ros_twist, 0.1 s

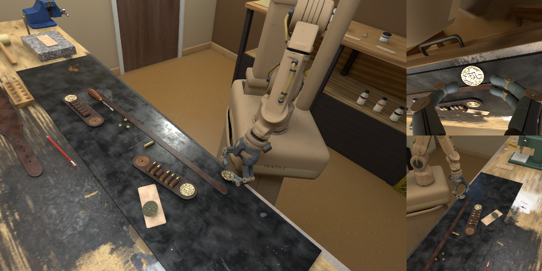R 250 -136 29, 8 -32 -95, 85 52 -10, 46, tips 0 -30 108, 10 30 109, -10 30 109. Camera 714 -256 583, -74 5 -67, -3 99 11

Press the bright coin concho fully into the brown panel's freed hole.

twist: {linear: {x: 0.000, y: 0.000, z: 0.000}, angular: {x: 0.00, y: 0.00, z: 0.00}}
gripper: {position: 0.046}
thumb: {thumb_x: 0.000, thumb_y: 0.000, thumb_z: 0.000}
index: {index_x: 0.000, index_y: 0.000, index_z: 0.000}
middle: {middle_x: 0.000, middle_y: 0.000, middle_z: 0.000}
